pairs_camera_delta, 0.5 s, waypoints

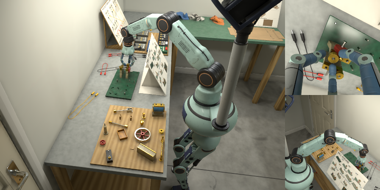R -107 -236 1638, -4 76 65, -24 62 -74, 33, tips 0 -25 147, 21 12 147, -21 13 147. Base. Camera 1853, 3 -76 -65

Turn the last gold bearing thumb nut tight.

position x=+0 y=+0 z=+0 rotation rx=+1.4 ry=-33.0 rz=-28.3 grip=+1 thumb thumb_x=+0 thumb_y=-1 thumb_z=+0 index index_x=+1 index_y=+1 index_z=+0 middle middle_x=+0 middle_y=+0 middle_z=+0 | base forward=+0 left=+0 turn_left=+0.0
